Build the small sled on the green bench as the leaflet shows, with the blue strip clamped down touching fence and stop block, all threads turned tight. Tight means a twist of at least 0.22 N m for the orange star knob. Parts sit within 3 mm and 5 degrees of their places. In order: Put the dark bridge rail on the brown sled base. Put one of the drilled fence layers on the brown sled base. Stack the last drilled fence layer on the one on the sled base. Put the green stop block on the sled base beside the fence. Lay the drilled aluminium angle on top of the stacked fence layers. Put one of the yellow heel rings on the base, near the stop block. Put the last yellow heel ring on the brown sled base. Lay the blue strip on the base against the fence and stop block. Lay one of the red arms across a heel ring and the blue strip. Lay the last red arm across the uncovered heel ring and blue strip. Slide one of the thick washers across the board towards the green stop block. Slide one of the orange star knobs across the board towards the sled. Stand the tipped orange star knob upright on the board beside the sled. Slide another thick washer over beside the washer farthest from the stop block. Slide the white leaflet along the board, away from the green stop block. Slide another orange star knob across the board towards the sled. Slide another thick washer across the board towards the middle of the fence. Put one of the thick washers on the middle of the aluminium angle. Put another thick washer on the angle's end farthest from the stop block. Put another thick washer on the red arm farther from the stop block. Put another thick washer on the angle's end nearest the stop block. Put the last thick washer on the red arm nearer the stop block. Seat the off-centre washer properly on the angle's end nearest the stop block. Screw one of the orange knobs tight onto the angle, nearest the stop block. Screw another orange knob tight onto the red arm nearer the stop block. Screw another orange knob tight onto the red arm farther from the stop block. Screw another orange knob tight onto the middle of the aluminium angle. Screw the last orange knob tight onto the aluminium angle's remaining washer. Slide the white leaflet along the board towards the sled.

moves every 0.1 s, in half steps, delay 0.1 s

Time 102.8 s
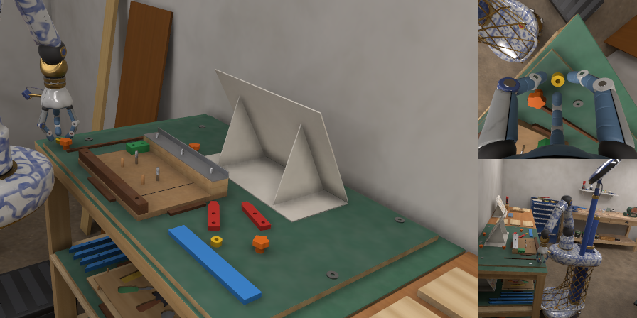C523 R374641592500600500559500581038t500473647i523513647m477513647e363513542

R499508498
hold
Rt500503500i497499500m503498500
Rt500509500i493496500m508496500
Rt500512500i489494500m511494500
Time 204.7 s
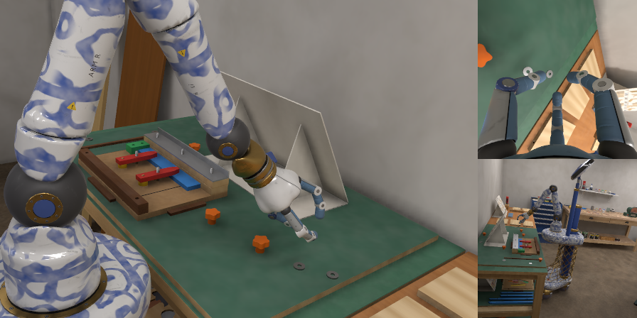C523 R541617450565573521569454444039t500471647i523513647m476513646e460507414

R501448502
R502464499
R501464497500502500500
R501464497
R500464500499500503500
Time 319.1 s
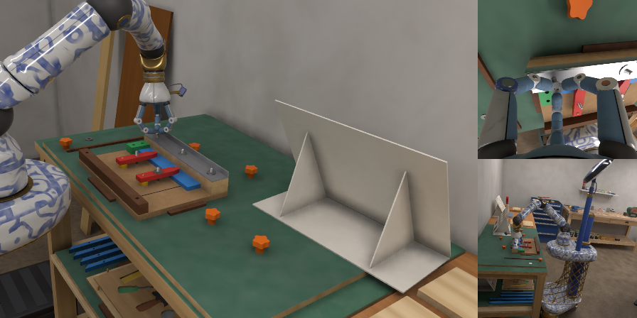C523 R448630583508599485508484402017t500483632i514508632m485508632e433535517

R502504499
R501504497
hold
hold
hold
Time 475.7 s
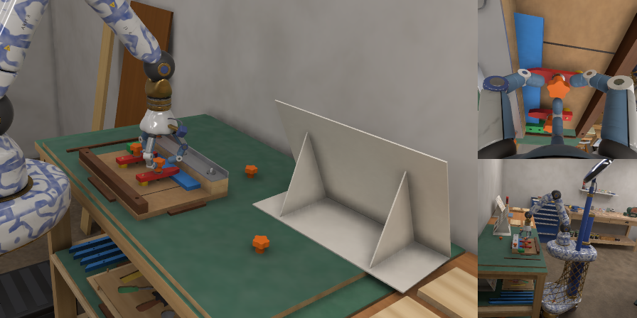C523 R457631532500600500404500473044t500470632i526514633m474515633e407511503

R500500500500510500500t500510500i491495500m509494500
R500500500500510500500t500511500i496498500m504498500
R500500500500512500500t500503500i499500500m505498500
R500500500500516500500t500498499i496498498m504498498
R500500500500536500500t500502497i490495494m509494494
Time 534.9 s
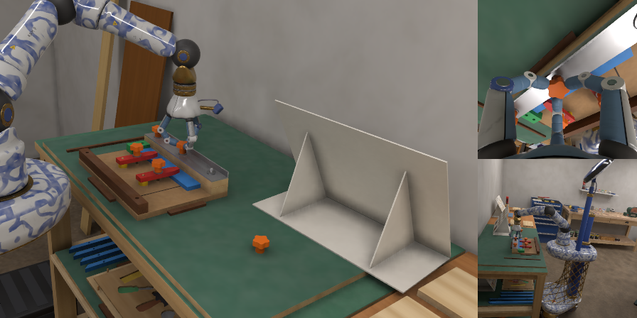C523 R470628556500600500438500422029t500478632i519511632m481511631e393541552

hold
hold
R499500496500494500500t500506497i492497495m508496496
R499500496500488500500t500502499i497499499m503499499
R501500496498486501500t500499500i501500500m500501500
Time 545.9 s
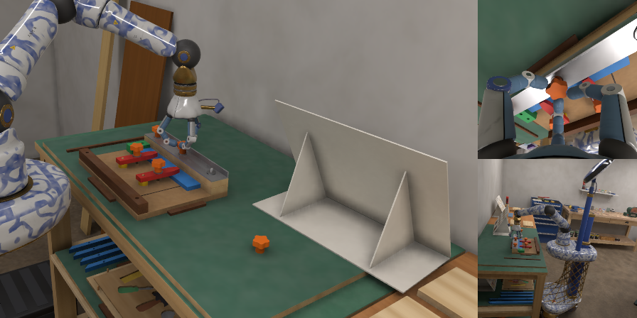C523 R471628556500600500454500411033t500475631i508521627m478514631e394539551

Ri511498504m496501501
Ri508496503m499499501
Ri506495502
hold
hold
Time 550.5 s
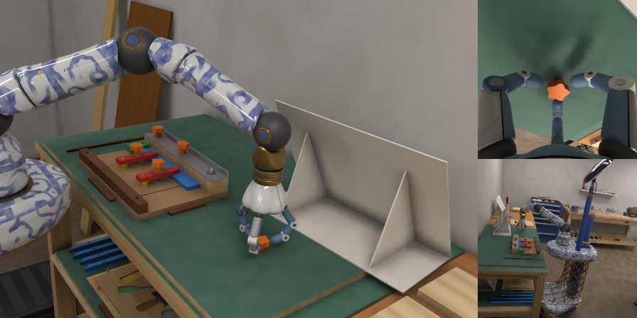C523 R522643466500600501566500425043t500471632i525515632m475515633e452554498

Rt500508500
Rt500499499i499499498m502499498
Rt500500497i496498496m504497495
Rt500502496i494497494m506496494
Ri494497496m506497496
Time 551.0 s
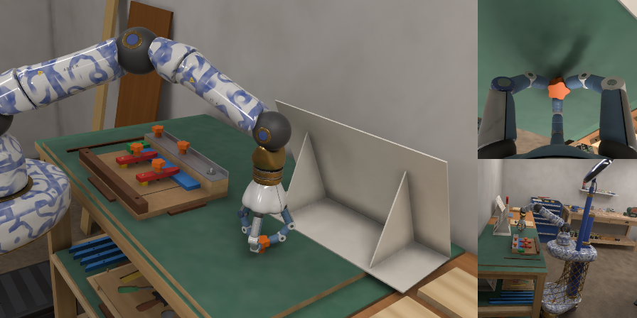C523 R521643466500600501566500425030t500477632i520511632m480511633e452553499

hold
Rt500503499i495498498
hold
hold
R500474500
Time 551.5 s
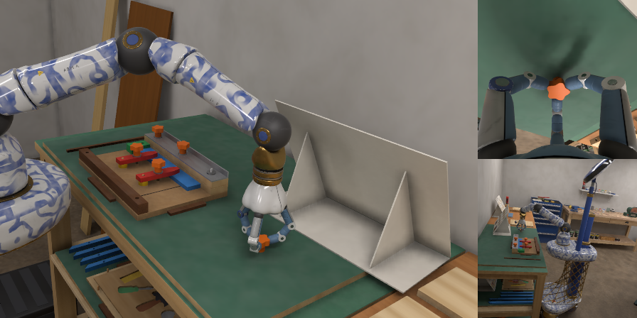C523 R521643466500600501566500425029t500477631i519511631m481511632e452554498

R500446500
R500416500e485470501
R499398503e481466501
R492392514
R486400524500494500500
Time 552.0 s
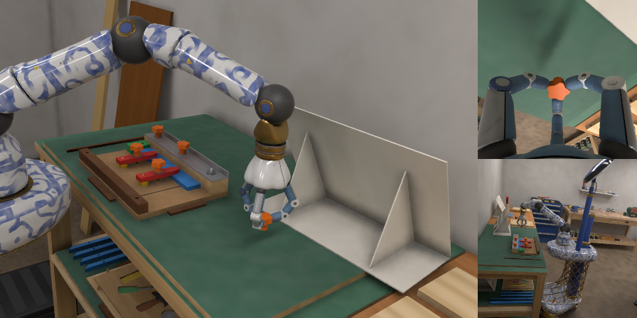C523 R522627466500600500566500425029t500477631i519511631m481511632e449547499

R484428531501468502500
R481460537499444503500
R479482542499432503500
R475490548500428500500
R472496551500428500500e468470524
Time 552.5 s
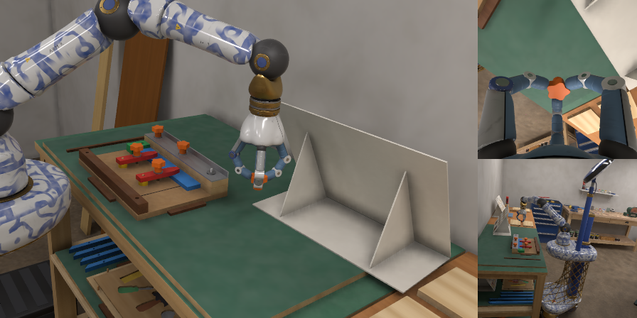C523 R517610475500600500588500452029t500477631i519511631m481511632e441536502

R469500556499428503500
R470502558499430503500
R469502556500430500500
R470500558500428500500
R470500558499428503500
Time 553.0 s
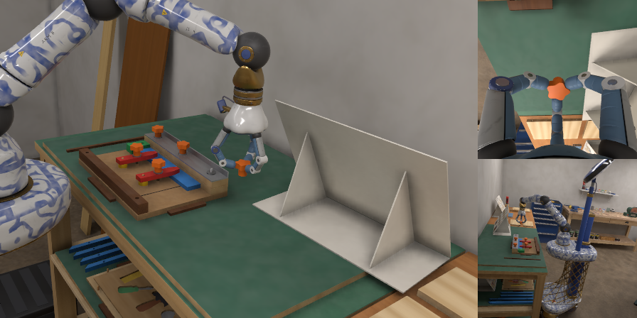C523 R509610489501600500598499517029t500477631i519511631m481511632e431528507

R470502558499430503500
R470502558501430502500
R470500558500430500500
R470500558500430500500
R468502558498428501500
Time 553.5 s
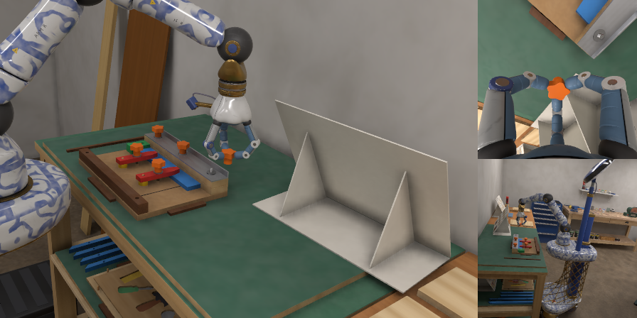C523 R501610503500600500572500570029t500477631i519511631m481511632e423522508

R470502558498428501500e477488508
R470502558501430502500e480490509
R470500558501430502500
R469500556499430503500
R470502558500430500500
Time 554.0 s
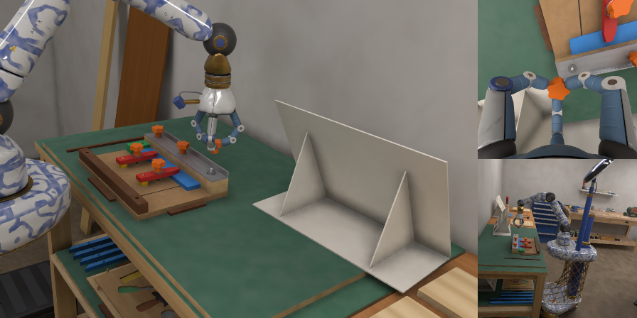C523 R492611520500600500506500600029t500477631i519511631m481511632e417518509

R470502558500430500500
R469502556500430500500
R470500558500430500500
R470500558500428500500
R470502558499430503500
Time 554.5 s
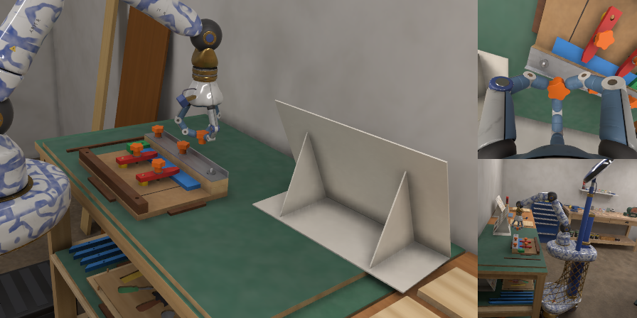C523 R484611535501600500444500583029t500477631i519511631m481511632e413516510

R469502556499430503500
R469502556500430500500
R472500553502436499500
R477500542500448500500
R484500531500464500500
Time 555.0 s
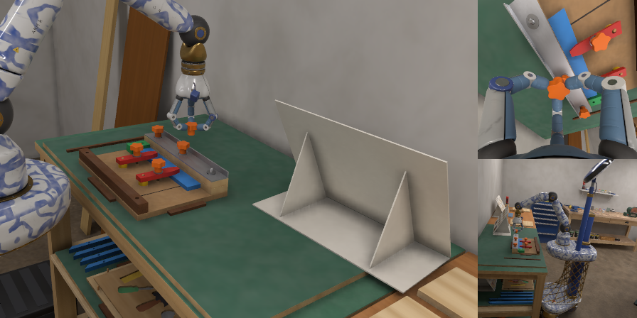C523 R475612550500600500405500532029t500477631i519511631m481511632e412516511

R491500516500482500500
hold
hold
hold
R500500500500500500500 B500497500
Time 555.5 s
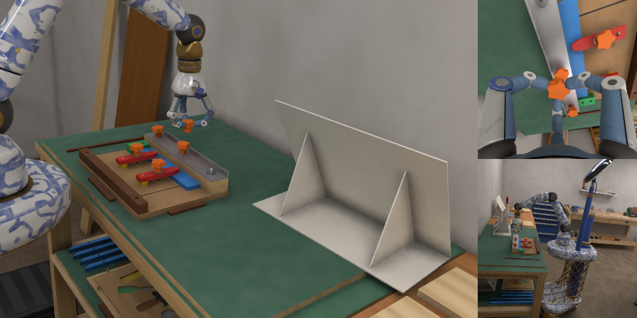C523 R473612554500600500401500515029t500477631i519511631m481511632e412516512

B499487500
R501500497 B498474500
B498463500
B498458500
B498457500
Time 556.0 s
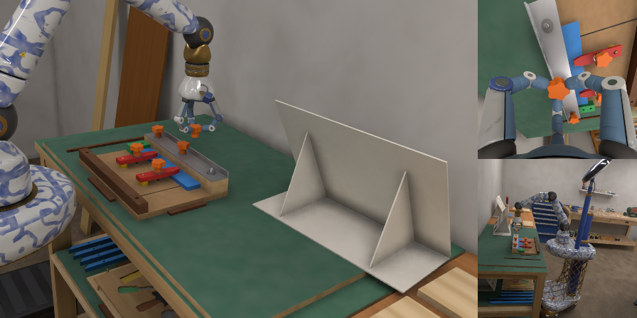C523 R480612544500600499401501515029t500477631i519511631m481511632e417516504

B498462500
B499472500
B499485500
hold
hold
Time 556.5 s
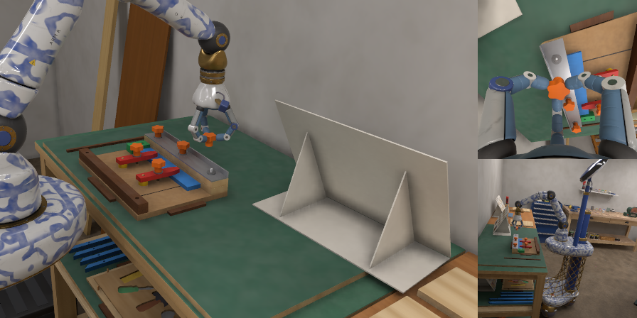C523 R489612532500600500401500515029t500477631i519511631m481511632e427516490

Ri495497497m505498497
hold
hold
R503522501
R505544502
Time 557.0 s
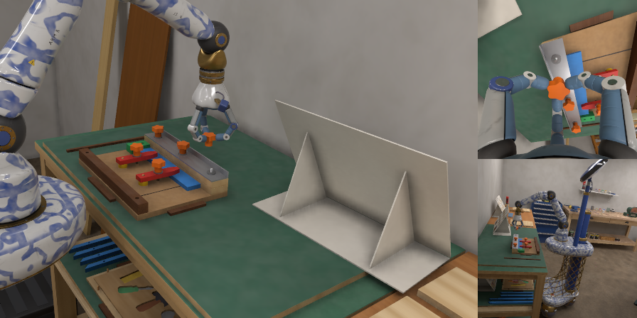C523 R488612532500600500401501515029t500477631i520510631m481511632e427516490

R507548502
R504538501
R502522499
hold
R500500500
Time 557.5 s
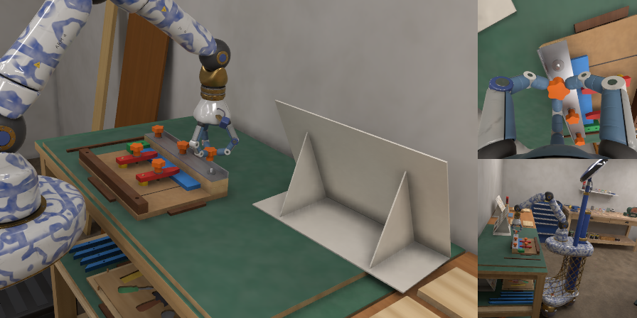C523 R490622532500600499401500515029t500477631i520510631m481511632e431519492

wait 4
R501500497
R502502495
R504506492
R503506490
R503504490
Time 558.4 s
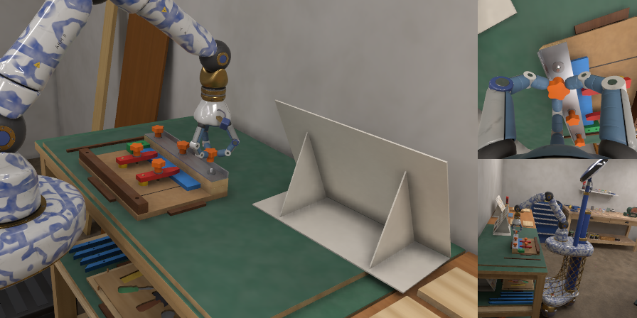C523 R490623531500600500401500515029t500477631i520510631m481511632e431519492

R505504492501500502500
R505506492
R503506490
R501506491
R502506495498502501500
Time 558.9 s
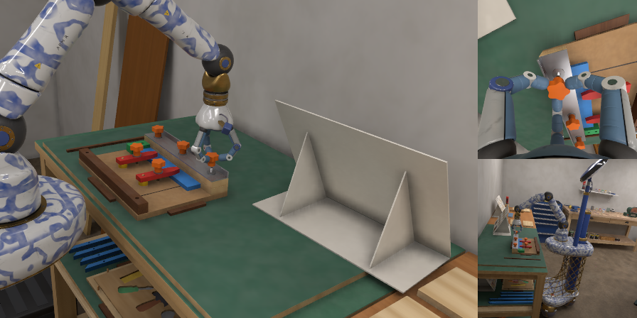C523 R491625529499600500401499515029t500477631i520510631m481511632e432520491

R503508497
R502510499500500500500
R499512498
R500512500
R500508500
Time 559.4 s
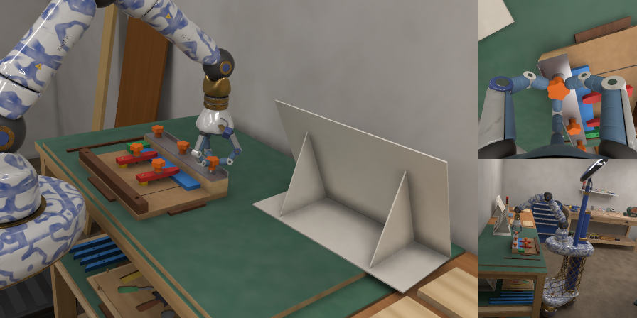C523 R491627528499600499401499516029t500477631i520510631m481511632e433521492

R500498500
hold
hold
R500500500
hold
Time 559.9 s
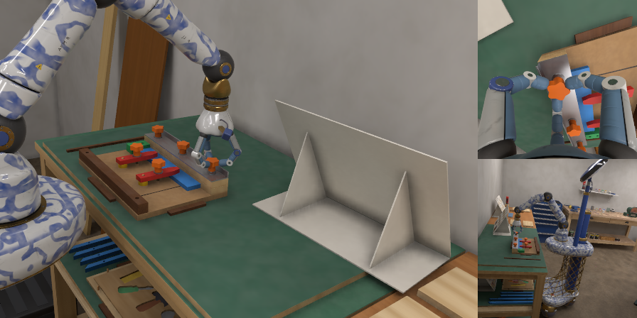C523 R491627528499600499401499516029t500477631i520510631m481511631e434521492

hold
R500500500500528500500
R500500500500560500500t500505497i491496495m508496496
R500500500500588500500t500507497i489495494m510495495
R502500499500606500500
R502500499500614500500
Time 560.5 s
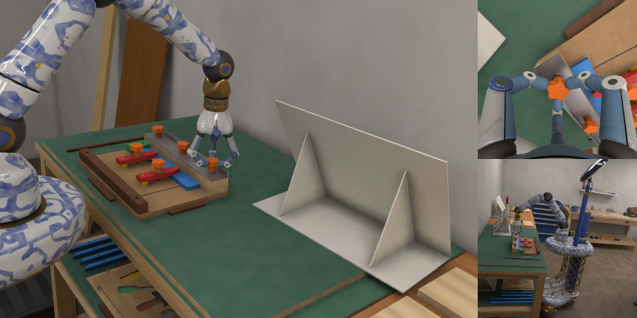C523 R491628528499600500415499552029t500478631i520510631m481511631e432521494

R502500499500614500500
R502500499502616499500i488495493m509494494e484504527
R502500499502616499500
R502500499500616500500
R502500499500614500500
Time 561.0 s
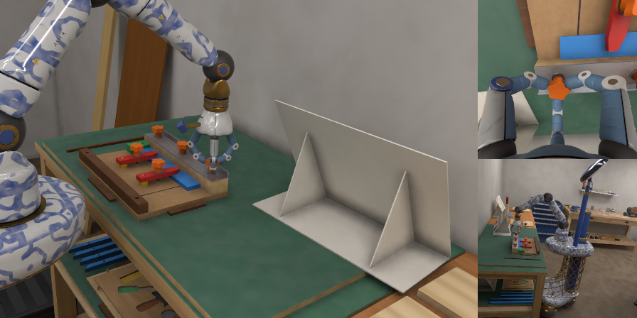C523 R491628528499600501504499600028t500478631i520510631m482511632e429522500

R502500499500616500500
R504500499500616500500e483512530
R503500497502616499500
R501500497502616499500
R501500497500614500500
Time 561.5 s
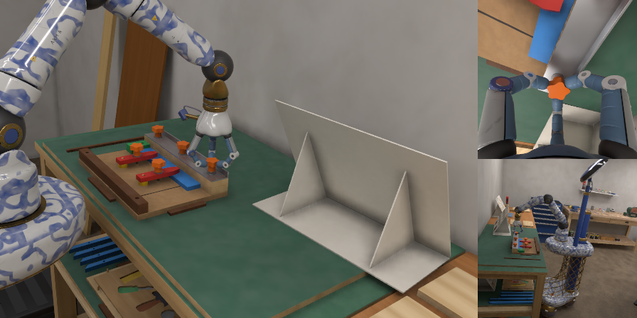C523 R491628528500600501590500544028t500477631i521510631m482511631e424524507

R501500497500616500500e481518537
R503500497500614500500
R503500497500616500500
R501500497499616498500t500507496i487497493m509495495
R501500496499616498500
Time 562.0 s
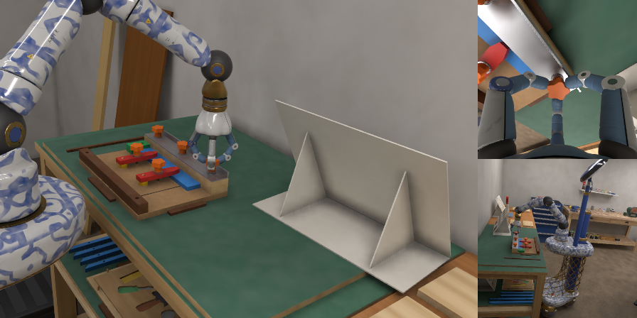C523 R491628528500600501582501442029t500477632i520509631m481510631e420528515

R501500496500616500500e483528536
R501500496500616500500
R501500497500614500500
R501500497500614500500
R501500497500616500500
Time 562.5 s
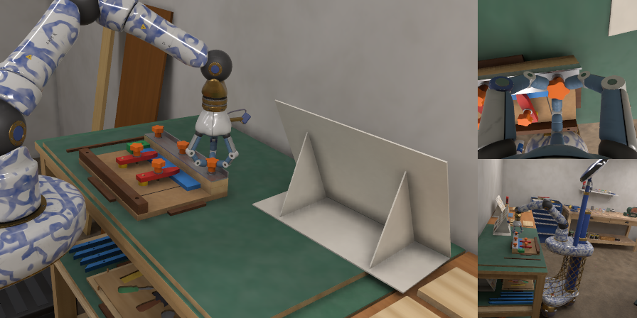C523 R491628528500600500489500401029t500477631i520510631m481510632e416535524

R501500497499608498500e489534528
R499500496499568498500
R499500496
R499500496500504500500
hold
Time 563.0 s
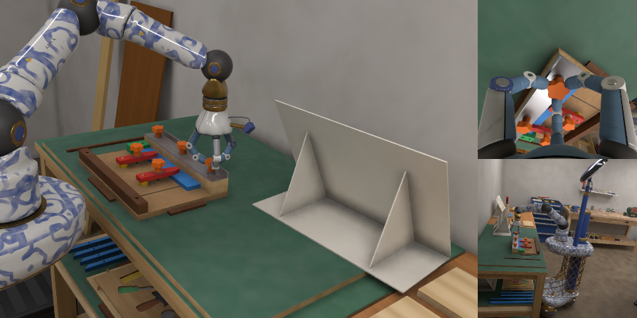C523 R491628528500600499425500434029t500477631i519510631m481510632e414541529

R500500500
hold
hold
hold
R499500498500494500500t500506497i490496495m509496496
R499500496500490500500t500502499i496498498m504498498
